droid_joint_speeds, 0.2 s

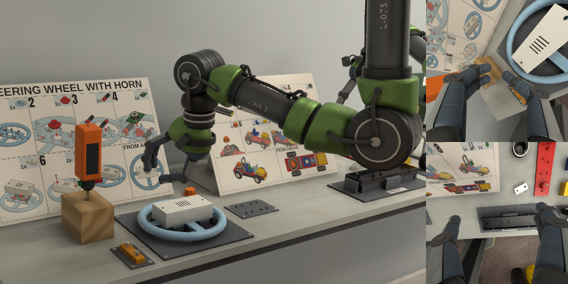R joints 0 24 84 43 -108 83, 618 -139 193, 14 5 -99, 30 -95 0, 126, tips 0 -75 146, 12 74 147, -12 74 147. L joints 42 -15 120 5 -105 4, 363 460 135, 49 41 -77, -50 -58 -64, 18, tips 0 17 145, 12 -18 146, -12 -18 146. Torso joints 735. Base. Camera -691 721 524, 90 -32 -28, -31 -95 7

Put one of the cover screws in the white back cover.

[0.00, 0.00, 0.00, 0.00, 0.00, 0.00, 0.00, 0.000, 0.000, 0.000, 0.000, 0.000, 0.000, 0.000, 0.000, 0.000, -0.09, 0.05, -0.05, -0.53, 0.00, -0.57, 0.89, 0.000, 0.004, 0.006, 0.000, 0.006, 0.002, 0.000, 0.002, 0.006, 0.000, 0.000, 0.000, 0.00]
